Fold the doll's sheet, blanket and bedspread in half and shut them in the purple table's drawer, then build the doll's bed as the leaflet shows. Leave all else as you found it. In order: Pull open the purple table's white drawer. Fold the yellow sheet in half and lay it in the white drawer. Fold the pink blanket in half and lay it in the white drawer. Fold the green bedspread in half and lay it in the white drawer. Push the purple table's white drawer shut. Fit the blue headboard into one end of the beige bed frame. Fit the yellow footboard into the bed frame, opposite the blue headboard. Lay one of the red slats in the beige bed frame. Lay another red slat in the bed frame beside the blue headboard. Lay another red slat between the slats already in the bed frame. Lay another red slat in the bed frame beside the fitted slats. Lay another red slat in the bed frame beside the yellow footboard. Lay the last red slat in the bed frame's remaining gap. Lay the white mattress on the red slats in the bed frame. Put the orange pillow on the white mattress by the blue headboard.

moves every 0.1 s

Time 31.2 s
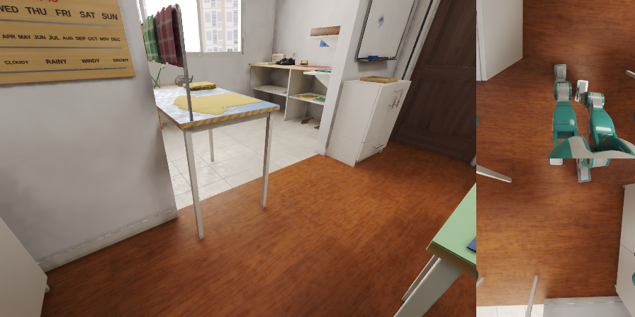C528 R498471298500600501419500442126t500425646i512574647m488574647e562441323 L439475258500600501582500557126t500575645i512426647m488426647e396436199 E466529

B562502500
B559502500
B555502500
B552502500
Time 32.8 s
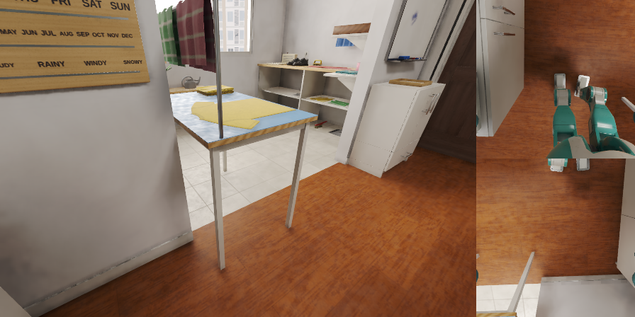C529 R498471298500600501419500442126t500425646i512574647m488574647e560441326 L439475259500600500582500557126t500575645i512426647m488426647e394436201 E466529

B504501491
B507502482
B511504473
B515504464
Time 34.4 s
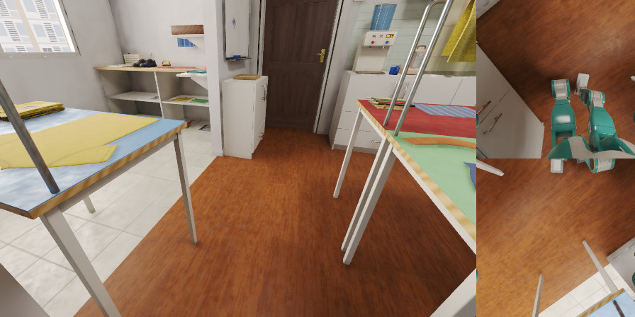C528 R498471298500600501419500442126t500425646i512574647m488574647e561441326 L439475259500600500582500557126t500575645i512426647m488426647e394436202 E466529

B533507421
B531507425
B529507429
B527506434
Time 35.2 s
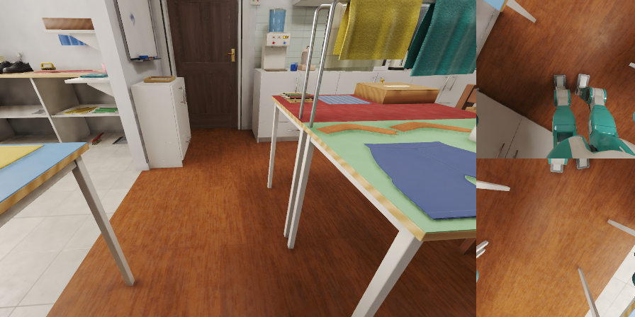C529 R498471298500600501419500442126t500425646i512574647m488574647e559441326 L439475259500600500582500557126t500575645i512426647m488426647e395436199 E466529

B512503470
B508503479
B505502489
B504500494
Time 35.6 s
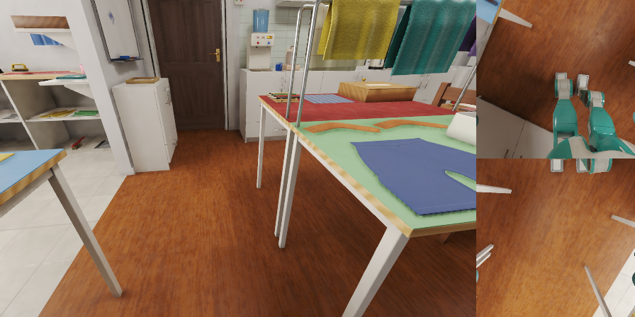C528 R498471298500600501419500442126t500425646i512574647m488574647e560441326 L439475259500600500582500557126t500575645i512426647m488426647e394436201 E466529

B511500490
B523500478
B536499464
B547498453
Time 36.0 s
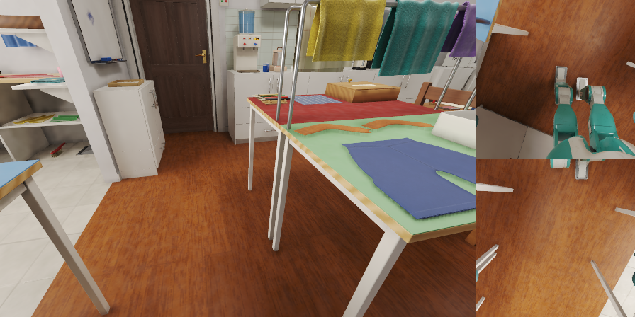C528 R498471298500600501419500442126t500425646i512574647m488574647e560442325 L439475258500600501582500557126t500575645i512426647m488426647e396436198 E466529

B556498445
B562498439
B563497437
B563497436
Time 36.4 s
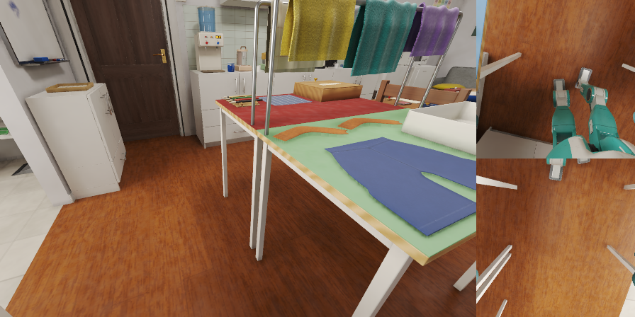C528 R498471298500600501419500442126t500425646i512574647m488574647e560441324 L439475259500600500582500557126t500575645i512426647m488426647e397436196 E466529

B561497439
B555498445
B546498454
B536499464
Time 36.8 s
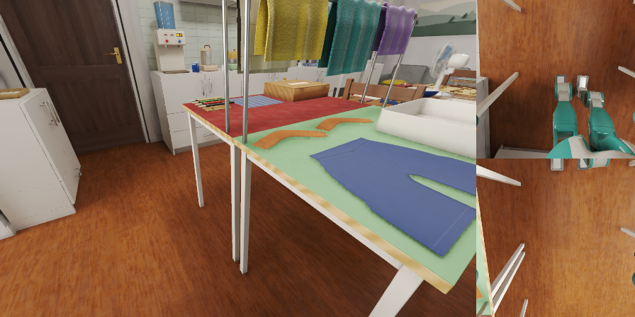C529 R498471298500600500419500442126t500425646i512574647m488574647e560441325 L439475259500600500582500557126t500575645i512426647m488426647e396436198 E466529

B524499476
B510500489
hold
hold
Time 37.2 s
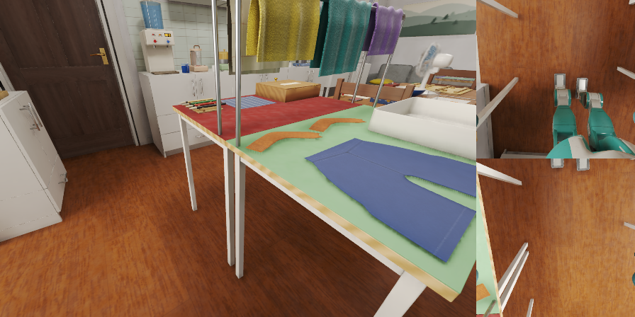C528 R498471298500600501419500442126t500425646i512574647m488574647e560442326 L439475258500600500582500557126t500575645i512426647m488426647e394436202 E466529

hold
hold
hold
hold
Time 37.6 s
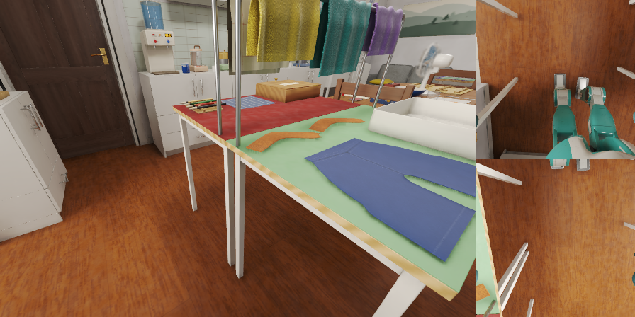C529 R498471298500600501419500442126t500425646i512574647m488574647e560441326 L439475259500600500582500557126t500575645i512426647m488426647e394436202 E466529

hold
hold
hold
hold
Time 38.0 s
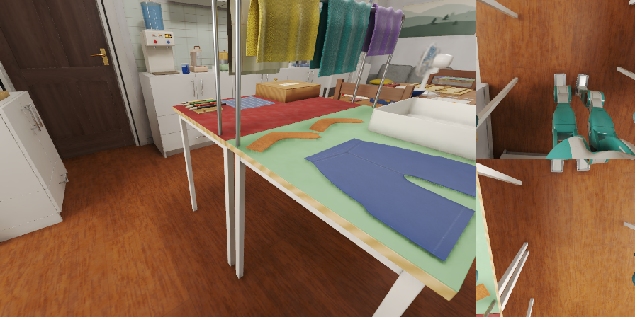C528 R498471298500600501419500442126t500425646i512574647m488574647e560441326 L439475259500600500582500557126t500575645i512426647m488426647e394436202 E466529

B503501501
B511502502
B520503504
B530504506
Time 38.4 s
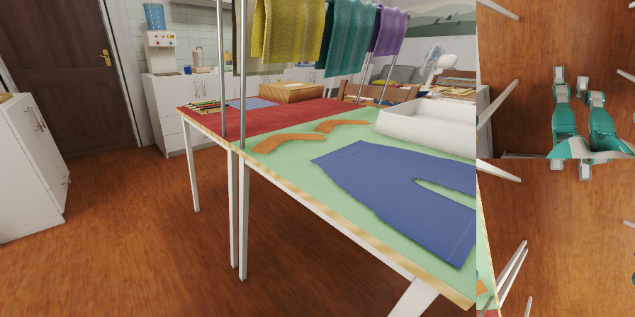C528 R498471298499600501419500442126t500425646i512574647m488574647e561442325 L439475258500600501582500557126t500575645i512426647m488426647e395436201 E466529

B539506507
B546508509
B552509510
B558510511
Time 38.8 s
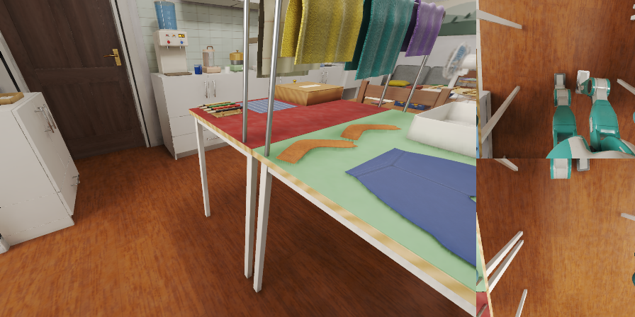C528 R498471298500600501419500442126t500425646i512574647m488574647e563442324 L439475258500600501582500557126t500575645i512426647m488426647e396436200 E466529

B562510512
B566511513
B569512514
B569512514
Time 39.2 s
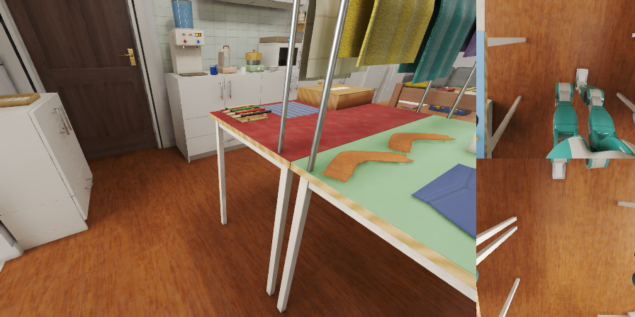C528 R498471298500600501419500442126t500425646i512574647m488574647e563441323 L439475258500600501582500557126t500575645i512426647m488426647e397436200 E466529

B568512514
B567511513
B565511512
B560510512
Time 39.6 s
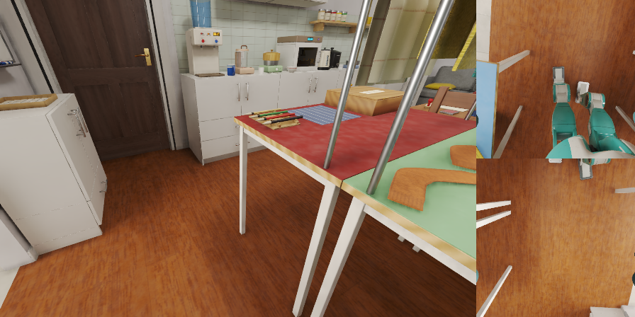C529 R498471298500600501419500442126t500425646i512574647m488574647e563441323 L439475259500600500582500557126t500575645i512426647m488426647e396436200 E466529

B554509511
B549508509
B542507508
B534506507
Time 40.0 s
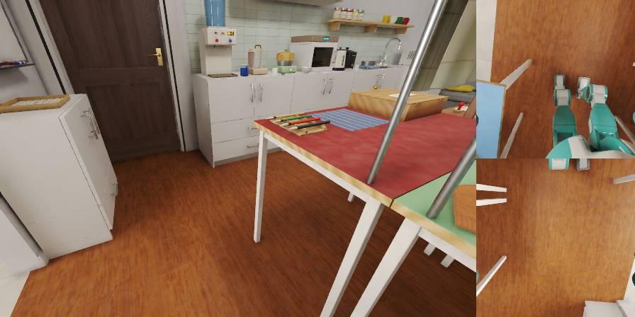C529 R498471298500600501419500442126t500425646i512574647m488574647e562441324 L439475259500600500582500557126t500575645i512426647m488426647e396436200 E466529

B525504505
B516502503
hold
B503500500
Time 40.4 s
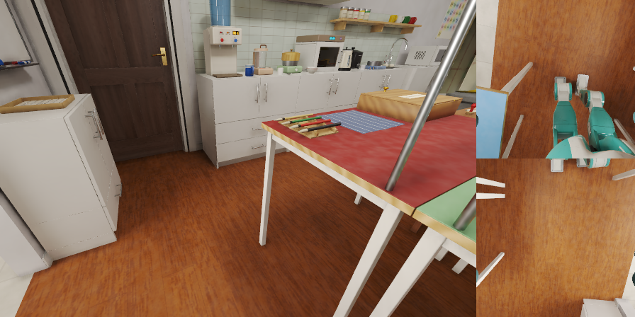C529 R498471298500600501419500442126t500425646i512574647m488574647e560441326 L439475259500600500582500557126t500575645i512426647m488426647e394436201 E466529

B507500498
B513500497
B519499496
B525499496
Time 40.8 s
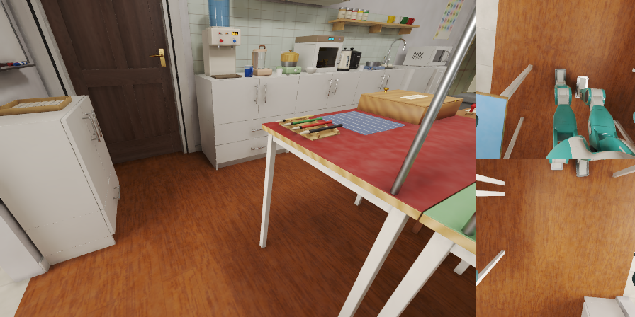C528 R498471298500600501419500442126t500425646i512574647m488574647e561442325 L439475259500600500582500557126t500575645i512426647m488426647e395436201 E466529

B530498495
B535498493
B540498492
B545498491
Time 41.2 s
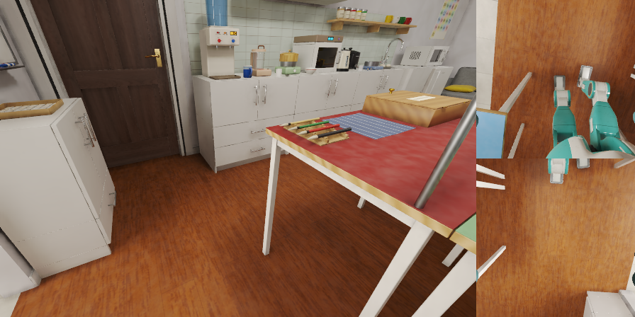C528 R498471298500600501419500442126t500425646i512574647m488574647e561442325 L439475258500600501582500557126t500575645i512426647m488426647e395436200 E466529

B549497490
B553497489
B556497489
B560497488
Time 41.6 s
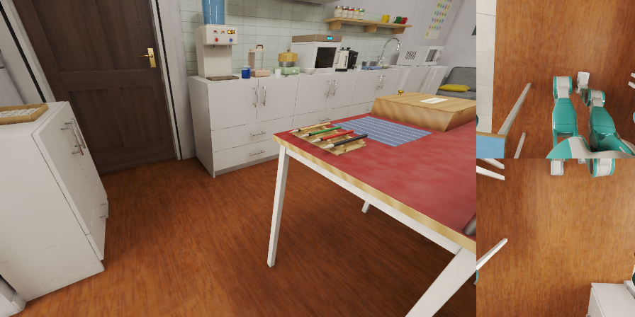C528 R498471298500600501419500442126t500425646i512574647m488574647e561441324 L439475258500600501582500557126t500575645i512426647m488426647e396436199 E466529

B563496487
B566496487
B569496487
B571496486
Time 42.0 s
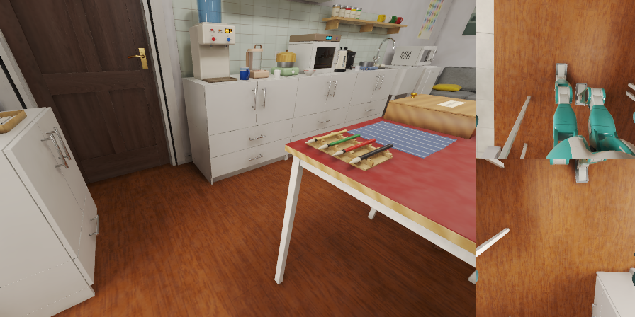C528 R498471298500600501419500442126t500425646i512574647m488574647e562442323 L439475258500600501582500557126t500575645i512426647m488426647e396436198 E466529

B573496485
B574495485
B574495485
B575495485
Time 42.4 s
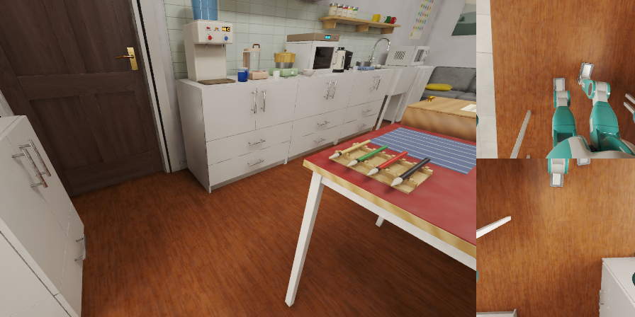C528 R498471298500600501419500442126t500425646i512574647m488574647e562441323 L439475259500600500582500557126t500575645i512426647m488426647e396436198 E466529

B575496485
B574496485
B573496486
B572496486
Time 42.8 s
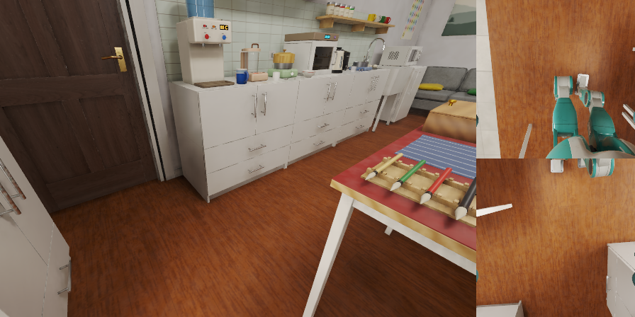C528 R498471298500600501419500442126t500425646i512574647m488574647e562441323 L439475259500600500582500557126t500575645i512426647m488426647e396436198 E466529

B570496486
B568495486
B566496487
B563496487
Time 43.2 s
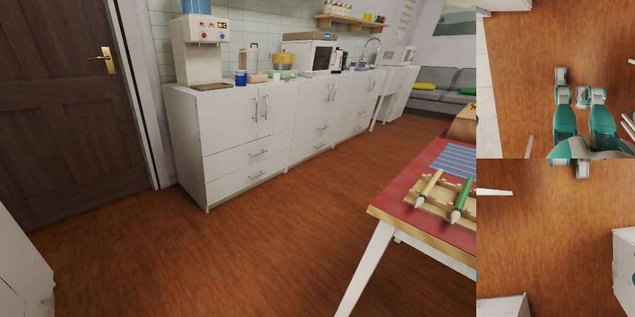C529 R498471298500600501419500442126t500425646i512574647m488574647e562441323 L439475259500600500582500557126t500575645i512426647m488426647e396436198 E466529

B560497488
B556497489
B553497490
B548497490
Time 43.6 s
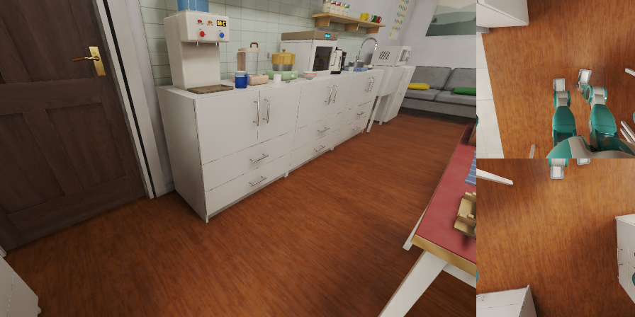C528 R498471298500600501419500442126t500425646i512574647m488574647e561441324 L439475258500600500582500557126t500575645i512426647m488426647e396436199 E466529

B544498491
B539498492
B534498493
B528498494
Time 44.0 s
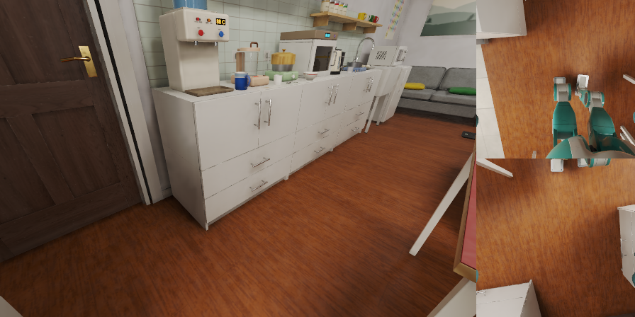C529 R498471298500600501419500442126t500425646i512574647m488574647e561441326 L439475259500600500582500557126t500575645i512426647m488426647e394436202 E466529

B523499496
B517499497
B512500498
B506500499
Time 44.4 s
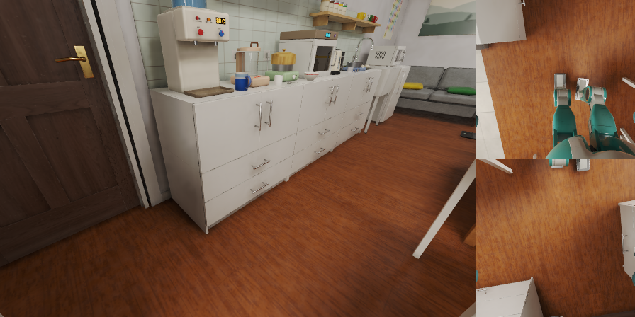C529 R498471298500600501419500442126t500425646i512574647m488574647e561441326 L439475259500600500582500557126t500575645i512426647m488426647e394436201 E466529

B503500498
B505500494
B512500487
B519499480
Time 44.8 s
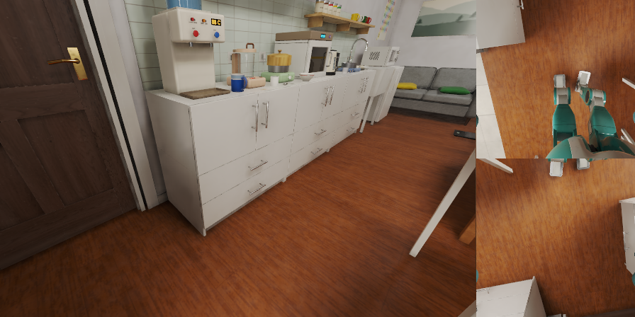C528 R498471298499600501419500442126t500425646i512574647m488574647e560442326 L439475258500600501582500557126t500575645i512426647m488426647e394436201 E466529

B525499474
B531498468
B536498461
B541498455
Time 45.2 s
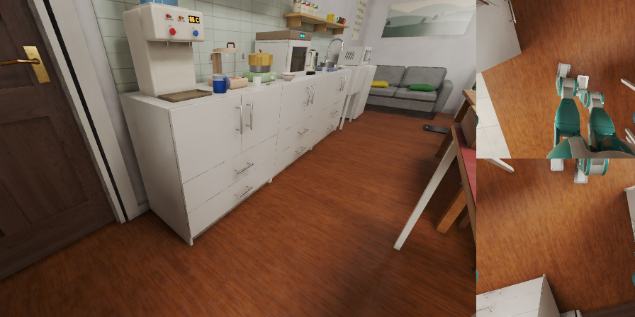C528 R498471298500600501419500442126t500425646i512574647m488574647e559442325 L439475258500600501582500557126t500575645i512426647m488426647e395436198 E466529

B546497450
B552496445
B556496440
B560496435
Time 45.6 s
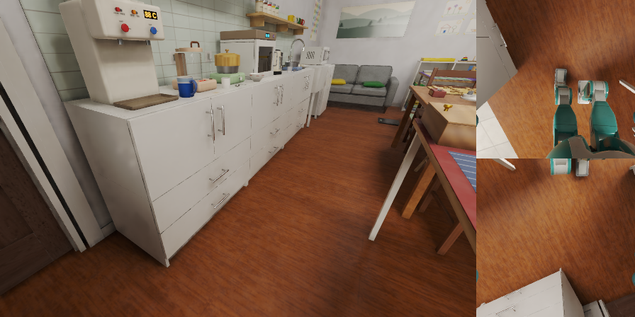C528 R498471298500600501419500442126t500425646i512574647m488574647e559441325 L439475258500600500582500557126t500575645i512426647m488426647e396436196 E466529

B563495432
B566494428
B569494426
B571494423
